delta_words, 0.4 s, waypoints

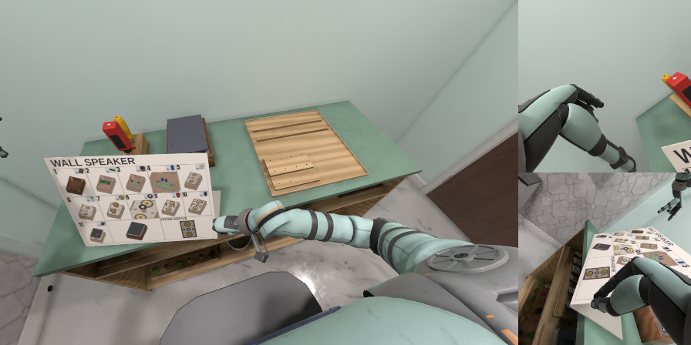R -94 542 194, -24 96 13, -96 -26 13, 0, tips 12 31 105, 15 40 104, 6 36 59. L -577 288 319, -18 92 34, 43 38 -82, 59, tips 12 10 103, 13 -85 105, 5 -36 63. Base. Head -17 47. Camera 634, 2 79 61, 100 -3 0

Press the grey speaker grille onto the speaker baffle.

R left 88 down 15 near 13 tipaway 0t501504499i500501500m500500500 L right 0 tipaway 0 open 1t500501499i500497499m500500500 B500500500
